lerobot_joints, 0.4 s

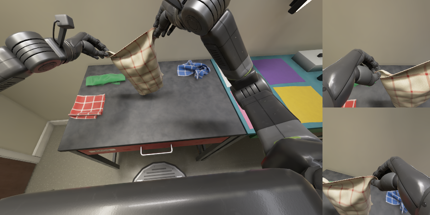R joints 67 20 -39 115 30 -92 67, 526 -29 1199, 37 43 -82, 93 -9 36, 0, tips 15 41 125, 22 52 126, 4 47 126, -12 47 122, -28 49 109. L joints 84 63 -76 120 46 -51 98, 528 174 1128, 35 -58 -74, -93 -29 -22, 0, tips 15 -41 123, 21 -57 125, 4 -56 125, -13 -52 122, -28 -53 110. Torso joints 332. Base. Head -5 56. Camera 71 -5 1410, 54 -5 -84, -9 -100 0
{"right_j1.pos": 67.1, "right_j2.pos": 20.3, "right_j3.pos": -39.5, "right_j4.pos": 115.0, "right_j5.pos": 30.1, "right_j6.pos": -91.7, "right_j7.pos": 67.2, "right_grip.pos": 0, "right_thumb_x.pos": 14.8, "right_thumb_y.pos": 40.6, "right_thumb_z.pos": 125.1, "right_index_x.pos": 21.7, "right_index_y.pos": 51.7, "right_index_z.pos": 125.9, "right_middle_x.pos": 3.9, "right_middle_y.pos": 47.4, "right_middle_z.pos": 125.6, "right_ring_x.pos": -12.4, "right_ring_y.pos": 46.6, "right_ring_z.pos": 121.6, "right_little_x.pos": -27.7, "right_little_y.pos": 49.1, "right_little_z.pos": 109.4, "left_j1.pos": 84.1, "left_j2.pos": 63.2, "left_j3.pos": -76.4, "left_j4.pos": 120.4, "left_j5.pos": 45.9, "left_j6.pos": -50.8, "left_j7.pos": 97.9, "left_grip.pos": 0, "left_thumb_x.pos": 14.6, "left_thumb_y.pos": -41.4, "left_thumb_z.pos": 122.8, "left_index_x.pos": 20.7, "left_index_y.pos": -56.9, "left_index_z.pos": 125.0, "left_middle_x.pos": 4.0, "left_middle_y.pos": -56.4, "left_middle_z.pos": 124.9, "left_ring_x.pos": -12.7, "left_ring_y.pos": -51.5, "left_ring_z.pos": 121.9, "left_little_x.pos": -27.9, "left_little_y.pos": -53.4, "left_little_z.pos": 109.6, "t1.pos": 331.6, "forward.pos": 0.0, "left.pos": 0.0, "turn_left.pos": 0.0, "pan.pos": -5.0, "tilt.pos": 55.9}

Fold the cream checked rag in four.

{"right_j1.pos": 76.1, "right_j2.pos": 14.8, "right_j3.pos": -44.1, "right_j4.pos": 108.6, "right_j5.pos": 28.9, "right_j6.pos": -95.0, "right_j7.pos": 62.0, "right_grip.pos": 0, "right_thumb_x.pos": 16.9, "right_thumb_y.pos": 57.8, "right_thumb_z.pos": 118.8, "right_index_x.pos": 19.7, "right_index_y.pos": 41.9, "right_index_z.pos": 122.3, "right_middle_x.pos": 4.5, "right_middle_y.pos": 42.2, "right_middle_z.pos": 122.8, "right_ring_x.pos": -12.4, "right_ring_y.pos": 46.5, "right_ring_z.pos": 121.6, "right_little_x.pos": -28.0, "right_little_y.pos": 48.7, "right_little_z.pos": 109.3, "left_j1.pos": 73.5, "left_j2.pos": 65.3, "left_j3.pos": -77.7, "left_j4.pos": 117.0, "left_j5.pos": 45.9, "left_j6.pos": -31.7, "left_j7.pos": 96.6, "left_grip.pos": 0, "left_thumb_x.pos": 15.8, "left_thumb_y.pos": -49.6, "left_thumb_z.pos": 119.7, "left_index_x.pos": 20.3, "left_index_y.pos": -50.5, "left_index_z.pos": 122.8, "left_middle_x.pos": 4.2, "left_middle_y.pos": -52.8, "left_middle_z.pos": 123.3, "left_ring_x.pos": -12.7, "left_ring_y.pos": -51.5, "left_ring_z.pos": 121.9, "left_little_x.pos": -27.8, "left_little_y.pos": -53.4, "left_little_z.pos": 109.6, "t1.pos": 331.6, "forward.pos": 0.0, "left.pos": -0.2, "turn_left.pos": 0.0, "pan.pos": -4.8, "tilt.pos": 55.9}
